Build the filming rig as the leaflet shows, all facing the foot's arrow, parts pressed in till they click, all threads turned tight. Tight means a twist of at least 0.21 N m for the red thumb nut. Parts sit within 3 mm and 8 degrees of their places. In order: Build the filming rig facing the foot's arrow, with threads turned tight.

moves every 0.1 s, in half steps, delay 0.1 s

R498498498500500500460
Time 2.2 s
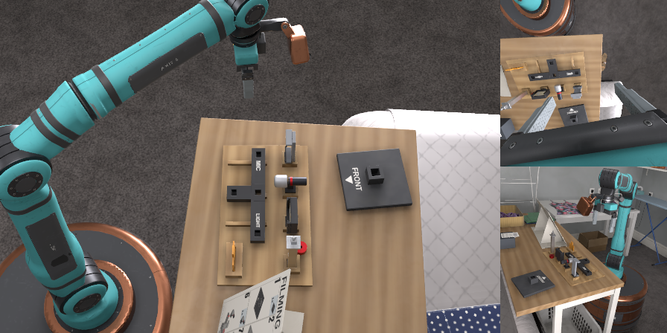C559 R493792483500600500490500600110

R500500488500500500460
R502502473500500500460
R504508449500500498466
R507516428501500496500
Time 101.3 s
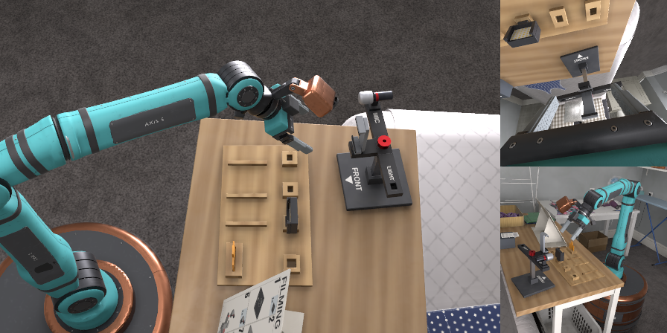C559 R527811453564577502497500600100

R447580415500506500500
R451584416500506502500
R458588421
R467592426498504502500
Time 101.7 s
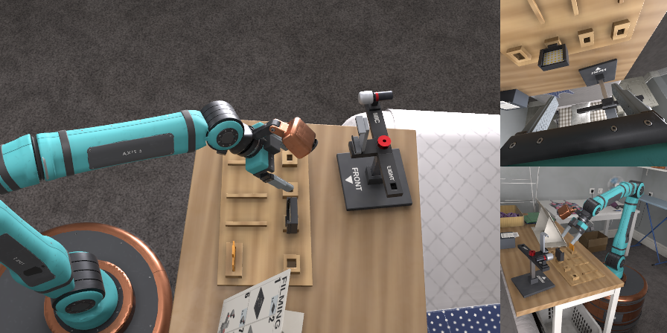C559 R517826437564577500501499600100

R479586439
R493574453
R502554471
R508536485
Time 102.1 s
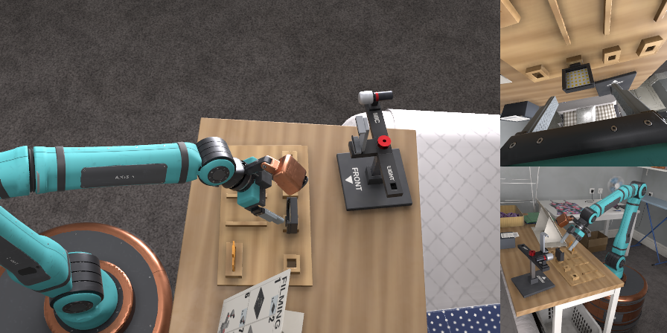C559 R512842426563577499503500600100

R507518495
R504506497
hold
hold
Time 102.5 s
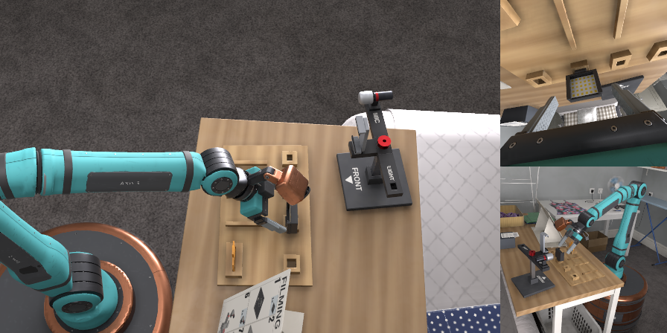C559 R514847424563577498503500600100

hold
hold
hold
R498498502
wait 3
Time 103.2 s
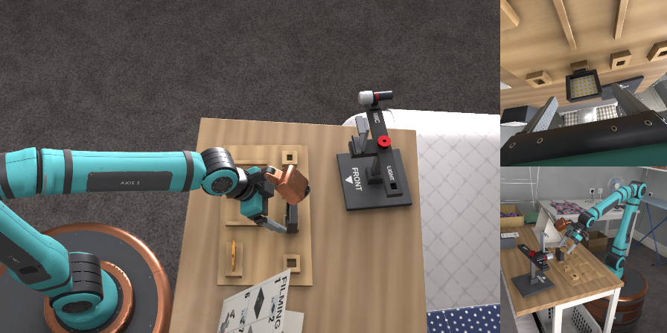C559 R514847424563577498503500600100

R506508499
R514518500
R526532500
R535538501
R533540501
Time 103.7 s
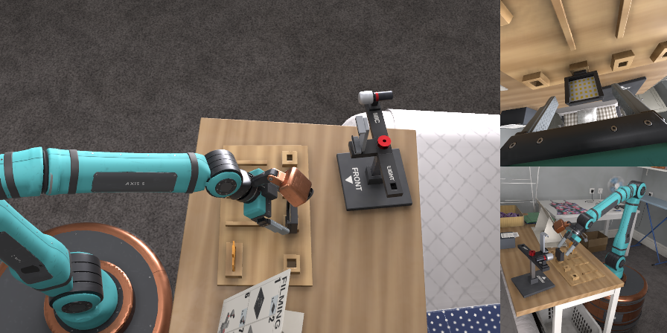C559 R516850424563577498503500600100

R528534500
R520524499
R514518500
R508510501
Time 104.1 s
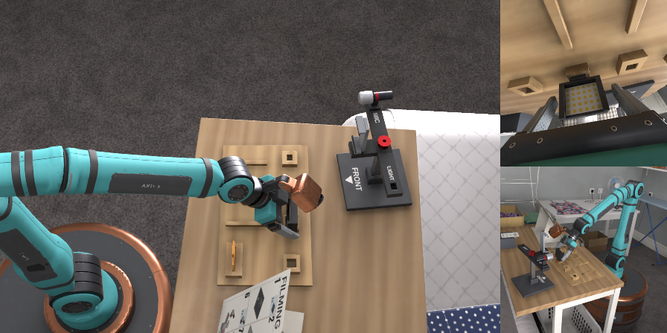C559 R522857424563578498503500600100

R502504500
hold
R498498500500500498460
R498498500500500498460
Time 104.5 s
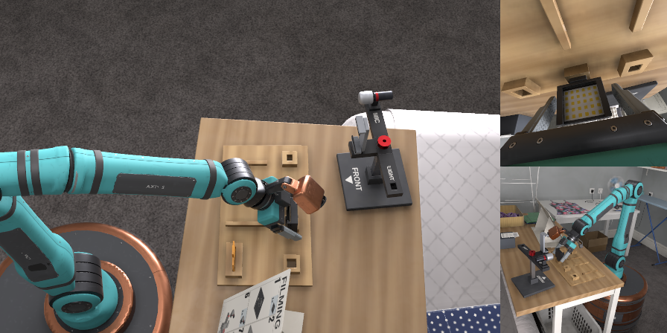C559 R523859424563577498503500600100

R498498500500500500460
R498498498500500500460
R498496500500500500490
R498488500502500500490
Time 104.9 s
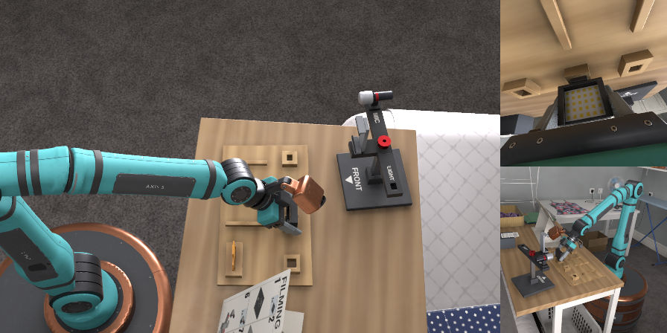C559 R523859424563577498503500600072

R498478500502500500490
R498466500
R498460500
R500462500
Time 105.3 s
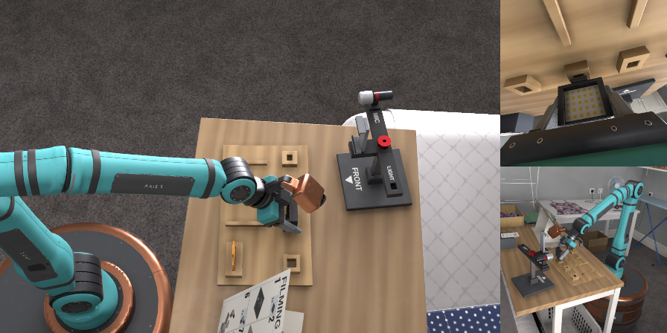C559 R523856424564577499503499600072

R500468498
R498480498
hold
hold
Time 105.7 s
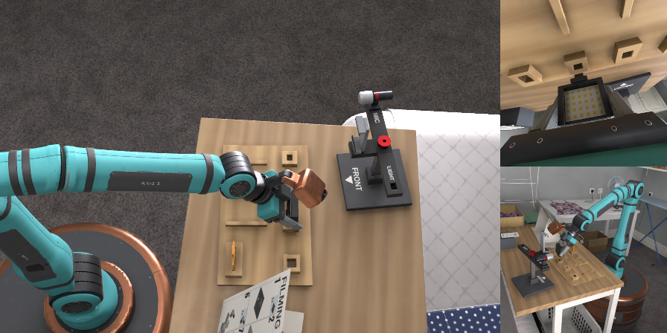C559 R523850424563577499503499600072

hold
R500482500
R504464501
R514442502
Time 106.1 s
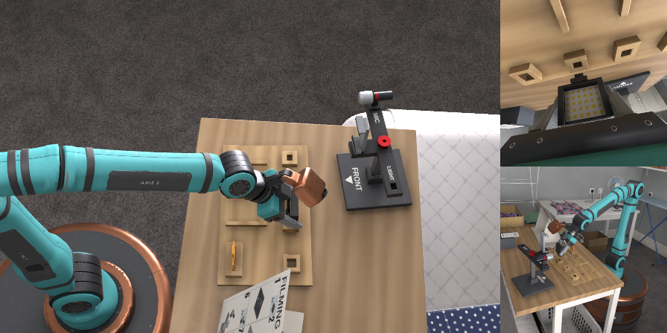C559 R524849424564577499503499600072

R529426502
R547414503500498500500
R561406505500496500500
R574406505500494498500
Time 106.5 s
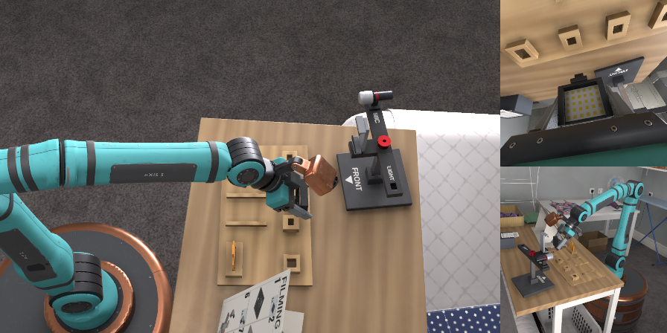C559 R530835424563577499502499600072

R580408504500492498500
R582410506500492498500
R586416505500494498500
R592424506500494498500
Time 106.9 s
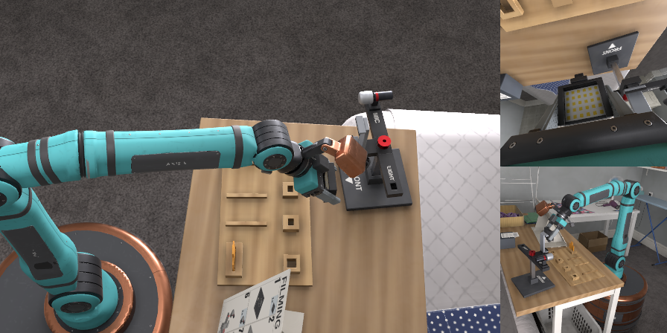C559 R545819425563577502497500600072

R600434507500494498500
R606450508502494498500
R610470507502494498500
R606494506502494498500
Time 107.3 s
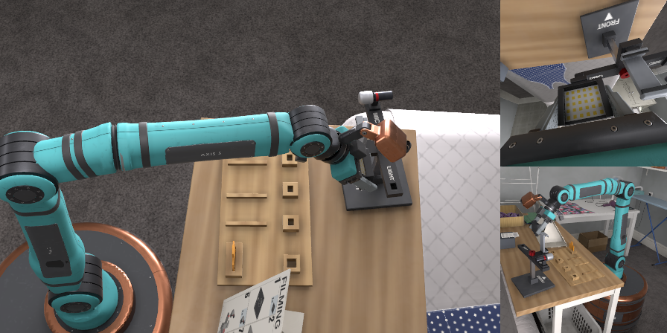C559 R564808427563577504494500600072

R596516506500496498500
R570532506
R541540504
R516534502
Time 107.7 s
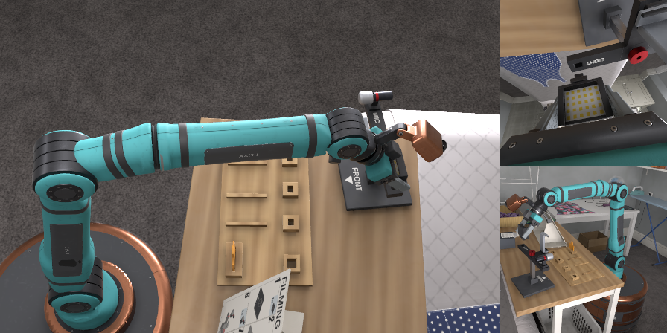C559 R581812427564577506491500600072

R504526499
R498512500
hold
hold
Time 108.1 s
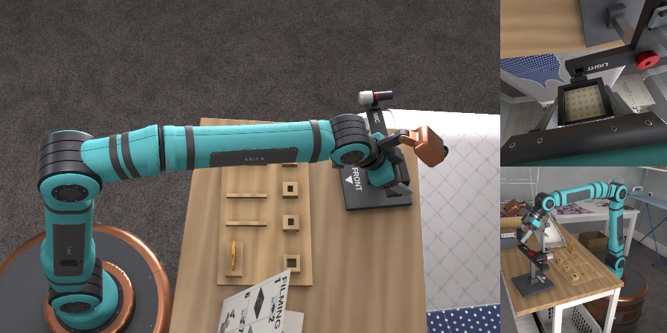C559 R582817428564577506491500600072

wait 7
R498498498
R498500498
R498502500
R498506500
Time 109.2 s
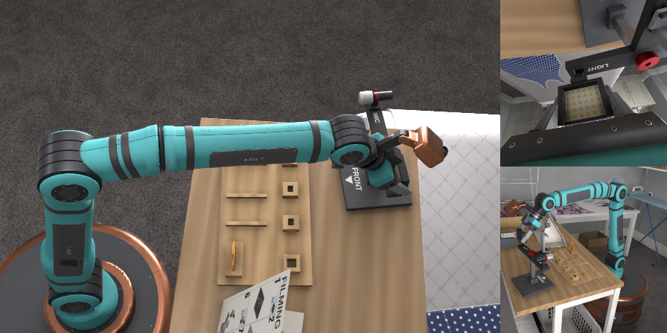C559 R582817428564577506491500600072

R498506500
R498508500
R498506500
R500506500
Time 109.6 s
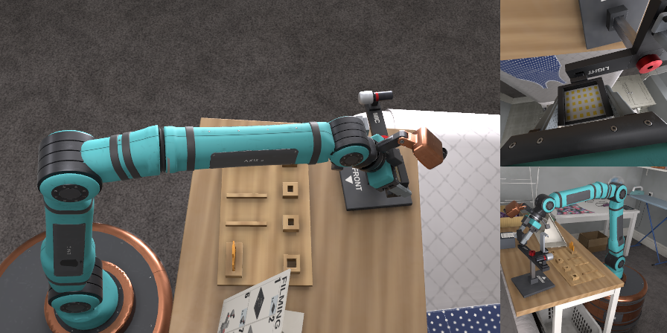C559 R582819428564577506491500600072

R500506498
R498508500
R500510500
R500512500
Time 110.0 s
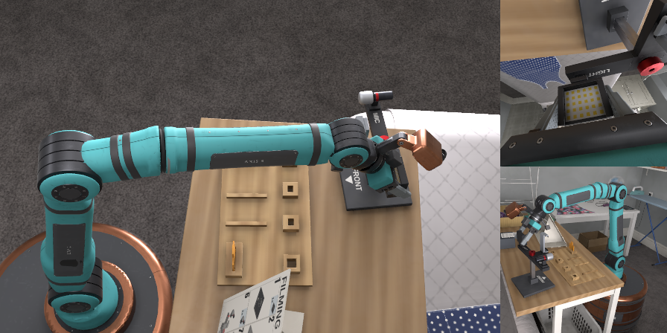C559 R582820428564577506491500600072

R500510500
R500508500
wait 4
R500508500
R500510500
R502514500
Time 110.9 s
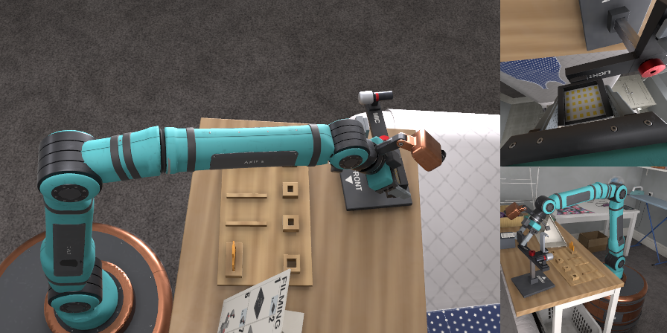C559 R582821428564576506491500600072

R502516500
R502518500
R502516500
R502512500
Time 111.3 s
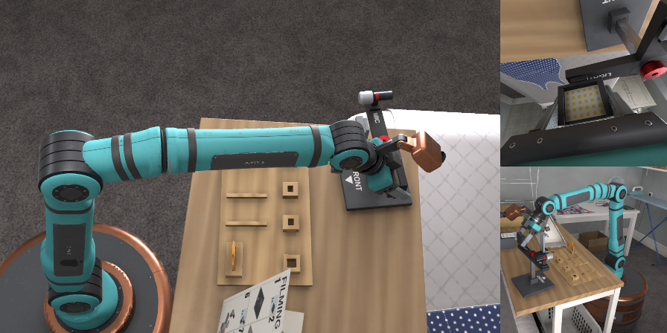C559 R582822428564577506491499600072

hold
hold
R500508500
R500504500
hold
R500504500500500498513
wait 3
R494492499500500500511
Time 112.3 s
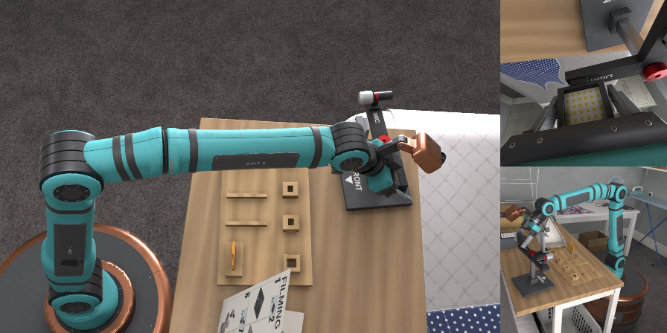C559 R582823428564577506491500600085

R486484498
R475470498
R457450494
R438436491
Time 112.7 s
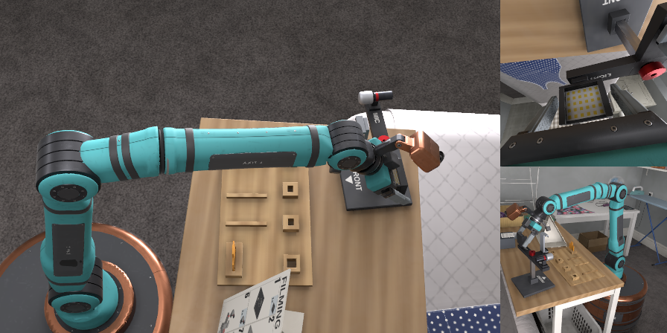C559 R580821427564577506491500600096

R414440483
R393456474
R382476467
R377488464500502502500
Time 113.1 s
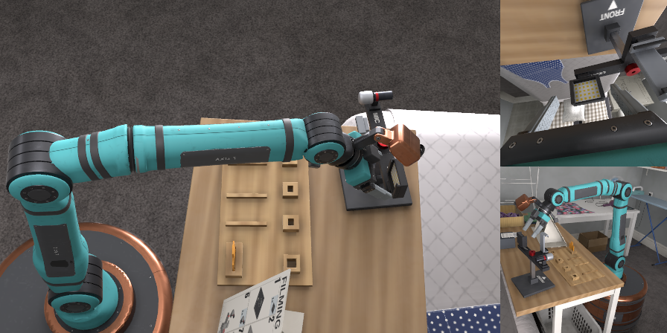C559 R566811425564576506491500600096

R377498464500504502500
R377502464500506502460
R376506466498506502460
R376506468498504502465
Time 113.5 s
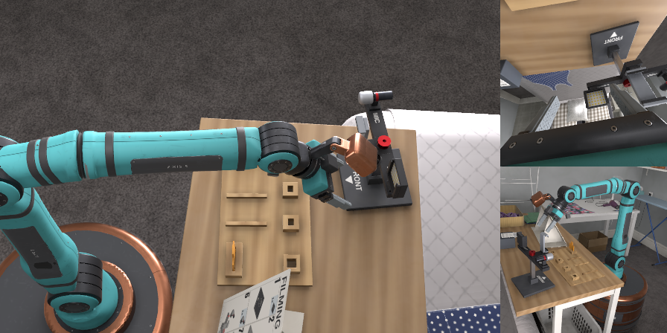C559 R544810418564577505493499600083

R374508471498504502500
R374510471500504502500
R374514473501506504500
R375516475
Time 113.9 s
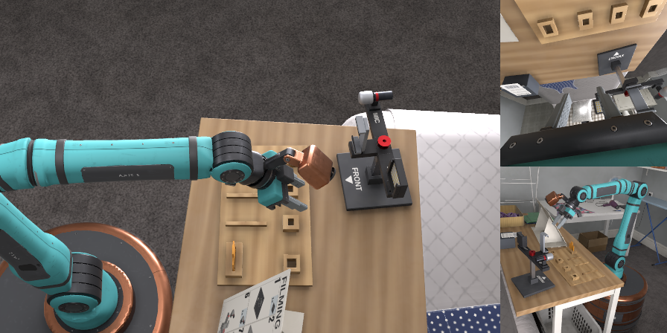C559 R521812413564577503496500600048

R377522476498504502500
R379528474498504502500
R383540473498506502500
R389552472500506502500
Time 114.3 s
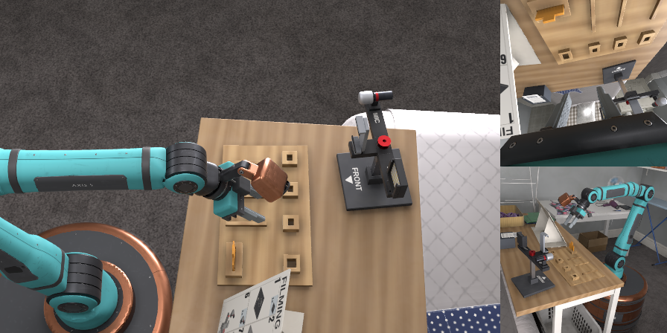C559 R498816408563578501499500600048

R398566471500504502500
R410576469500504502500
R437580473
R464576477
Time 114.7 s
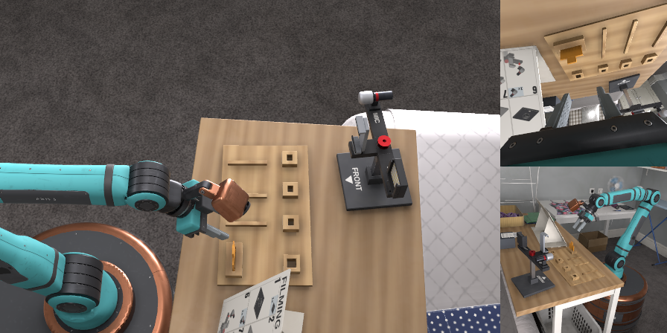C559 R479828403562578499502499600048

R490560485498500502500
R503542491
R506520497
hold
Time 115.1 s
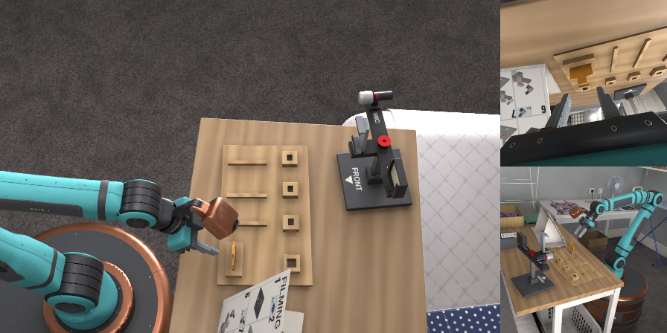C559 R475839400562578498503500600048

R500500500
hold
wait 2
R508508499
R516518500
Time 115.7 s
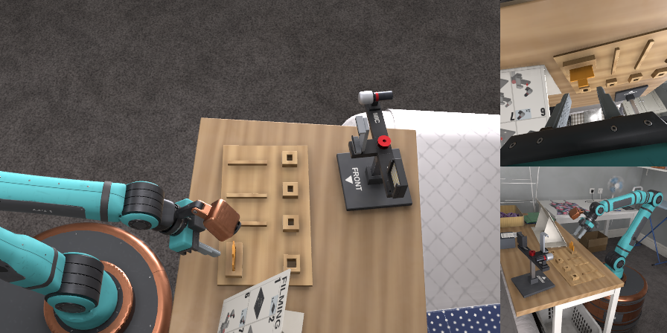C559 R475841400562579498503500600048

R528534498
R534540499
R534540499
R530534499
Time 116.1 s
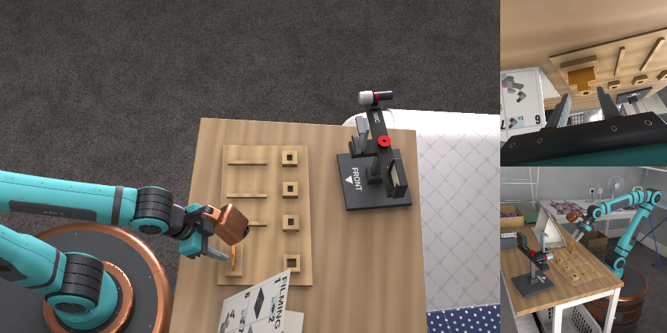C559 R481847400562579498503500600048

R522526499
R514520500
R508512499
hold
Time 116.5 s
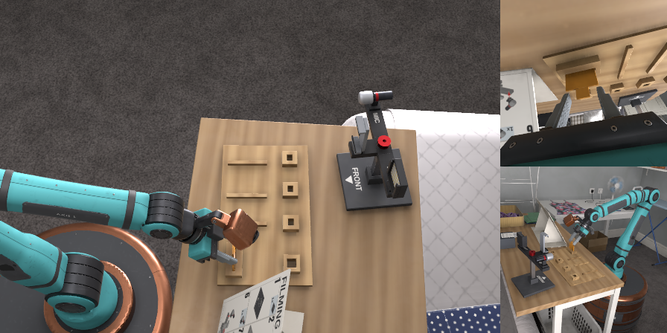C559 R485852400562579498503500600048

hold
hold
R498496500500500500460
R498498500500500500460
R498498500500500500462
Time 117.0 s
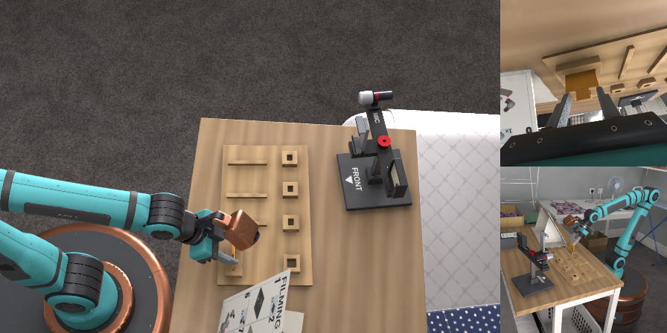C559 R485852400562579498503500600038

hold
R500494500
R500484500
R500474500
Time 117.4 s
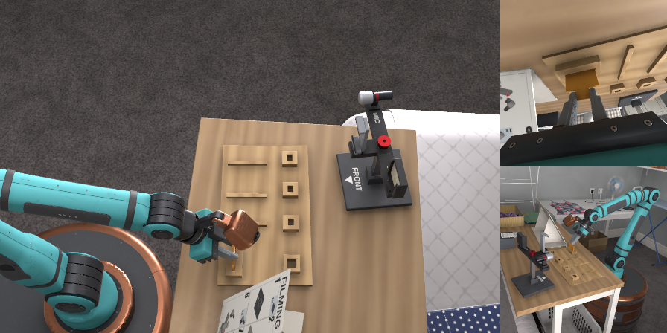C559 R485852400562579498503500600023

R498464500
R498462500
R498466500
R500476498
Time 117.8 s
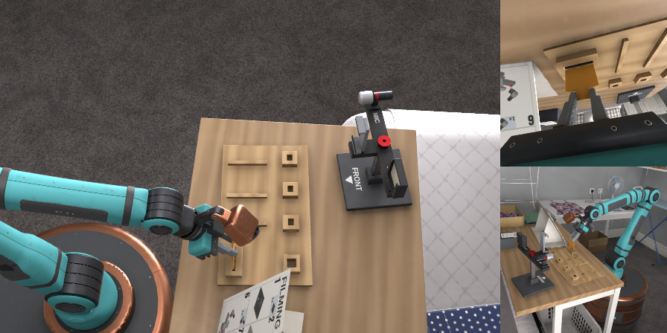C559 R485846400562579498503500600023

hold
R498494500
hold
hold
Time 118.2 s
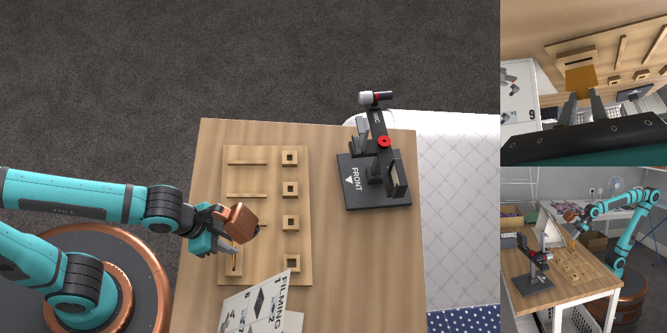C559 R485844400562579498503500600023

hold
R504482499
R510464502
R525444506
R543430514
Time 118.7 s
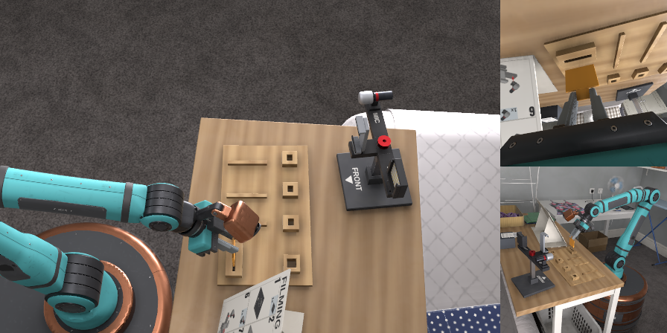C559 R486841400562579498503500600023

R564420519
R579414524502498500500
R587414525502496498500
R587414527500496498500
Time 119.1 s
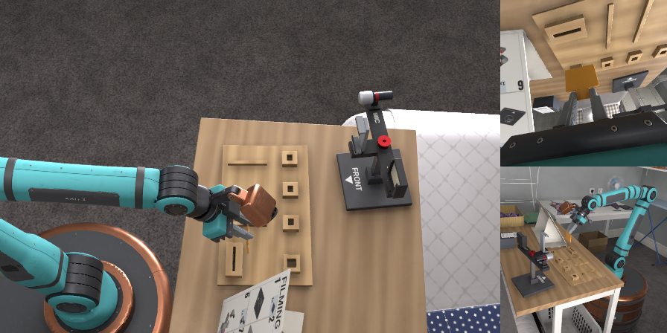C559 R496828403561579498502500600023

R585412526500496498500
R583410526500496498500
R583410526502496498500
R585410528502496498500
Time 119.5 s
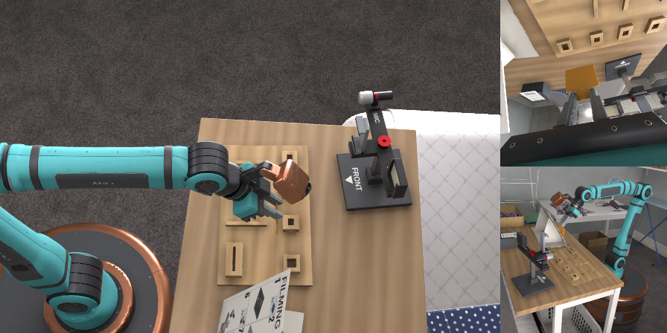C559 R512812408562579500500500600023

R589414527500496500500
R591420529500496500500
R598428530500496498500
R602436531502496498500
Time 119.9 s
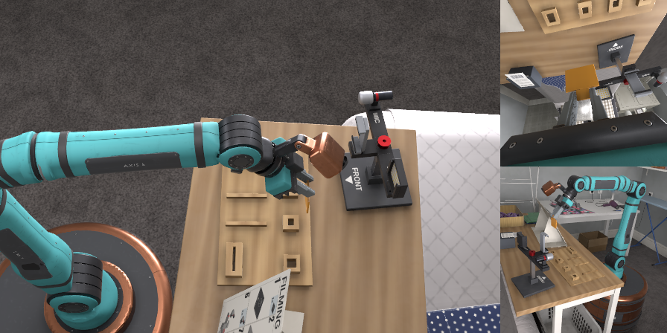C559 R529796412561579502497500600023

R606448532500494498500
R610460534
R615472537500496498500
R617484537502496498500
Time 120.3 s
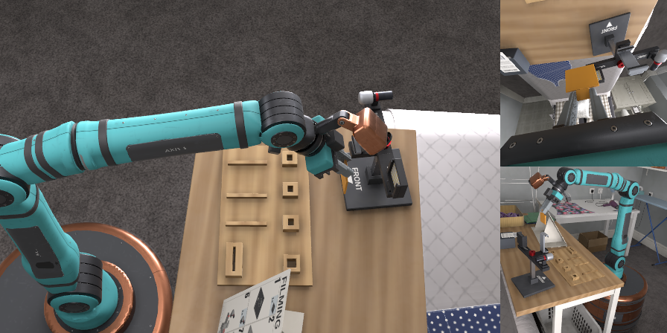C559 R549786418561579503494500600023

R613500535
R602512531
R579526524
R553534516
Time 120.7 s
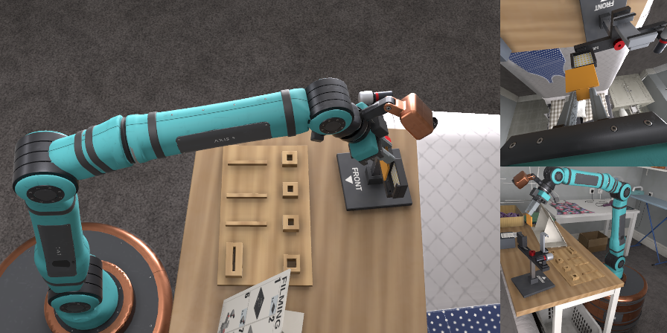C559 R570786425561579505492500600023

R526532508
R509524503
R500514502
R498504500
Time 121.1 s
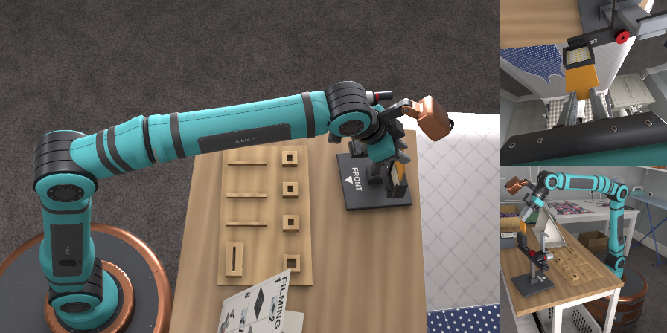C559 R578792427562578505492500600023

hold
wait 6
R498498500
R498500500
R498504500
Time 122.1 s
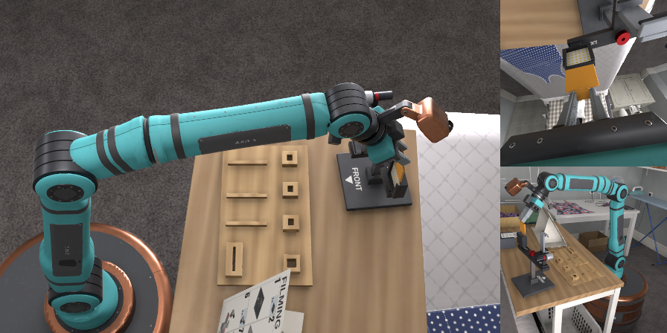C559 R578793427562578505492500600023

R498506500
R498508500
R498510500
R496510501
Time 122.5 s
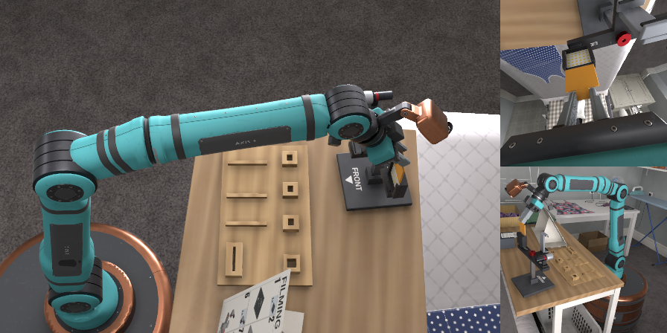C559 R578794427562578505492500600023

R496510501
R498510500
R498510498
R498510498
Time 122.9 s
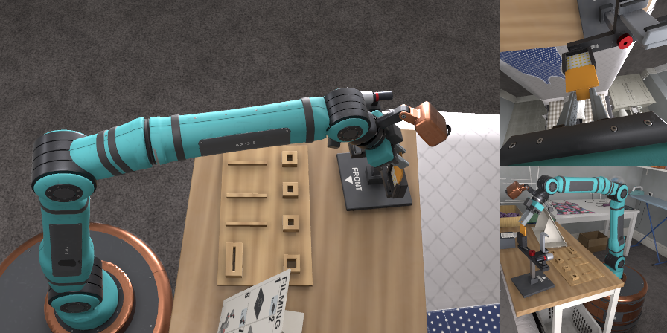C559 R578797427562578505492500600023

R498508498
R498508500
R498510500
R498510500
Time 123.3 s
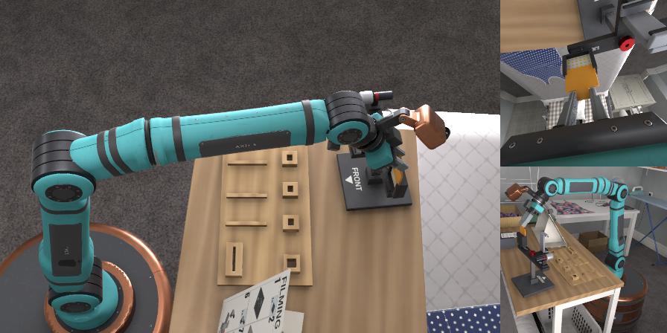C559 R578799427562578505492500600023

R498510500
R498508500
R498510500
R498510498
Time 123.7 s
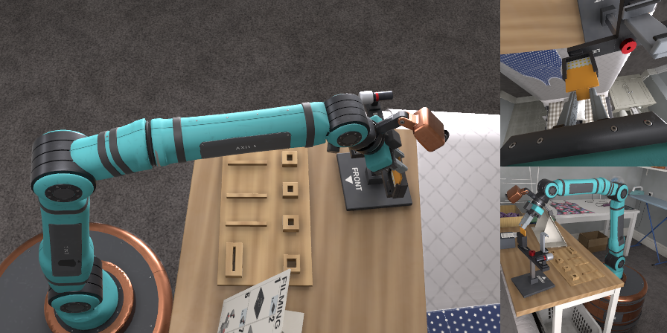C559 R578801427562578505492500600023

R498510498
R498508498
R498508500
R498510500
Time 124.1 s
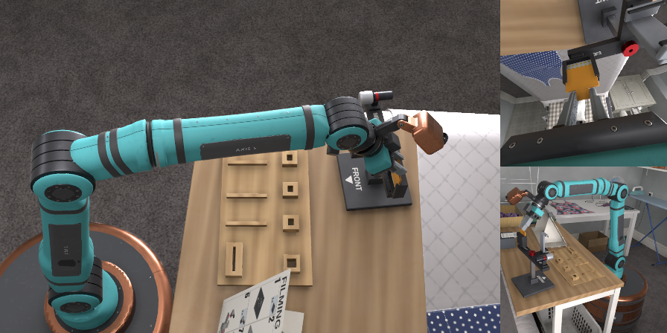C559 R578803427562578505492500600023

R498510500
R498510500
R498508500
R498510500
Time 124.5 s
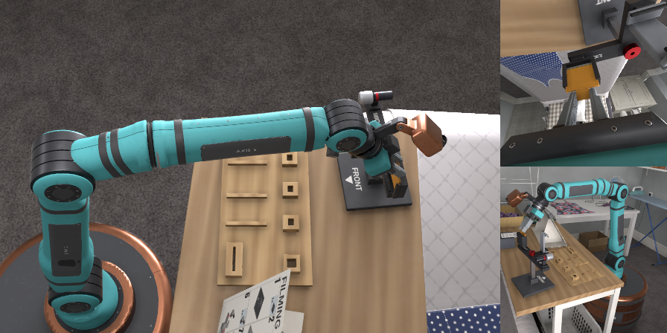C559 R578806427562578505492500600023

R498510498
R498510498
R498506498
R498504500
